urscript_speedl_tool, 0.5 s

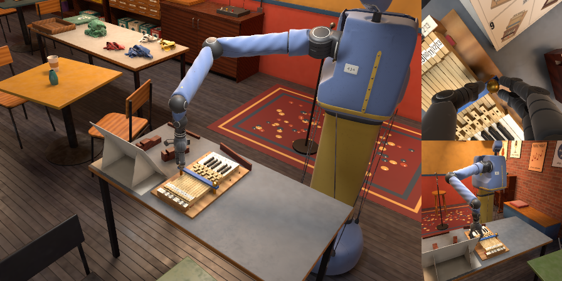R -132 1196 1593, 0 100 0, -18 0 98, 26, tips 0 -25 177, 15 24 178, -15 24 178. Base. Camera 1293, 1 55 84, 100 -2 0

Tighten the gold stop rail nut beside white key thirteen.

speedl(in_tool([-0.004, 0.001, -0.001, 0.00, 0.00, -1.37]), a=5)
rq_move(229)
set_thumb([0.000, 0.013, 0.000])
set_index([0.000, -0.012, 0.000])
set_middle([0.000, -0.013, 0.000])
set_base([0.000, 0.000, 0.000])
